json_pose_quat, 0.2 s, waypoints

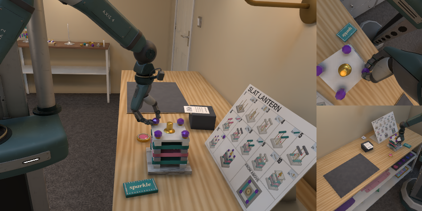R 70 502 157, 14 59 -80, -18 -78 -60, 16, tips 15 31 124, 21 62 125, 4 62 126. Base. Camera 766 121 545, -80 46 -39, 48 88 5
{"arm": {"position": [0.070, 0.502, 0.157], "rotation": [0.316, -0.942, 0.109, -0.037], "gripper": 0.016, "thumb": [0.015, 0.031, 0.124], "index": [0.021, 0.062, 0.125], "middle": [0.004, 0.062, 0.126]}, "base": [0.000, 0.000, 0.000]}

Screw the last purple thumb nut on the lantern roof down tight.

{"arm": {"position": [0.071, 0.504, 0.155], "rotation": [0.316, -0.941, 0.116, -0.039], "gripper": 0.015, "thumb": [0.016, 0.031, 0.124], "index": [0.021, 0.061, 0.125], "middle": [0.004, 0.060, 0.125]}}
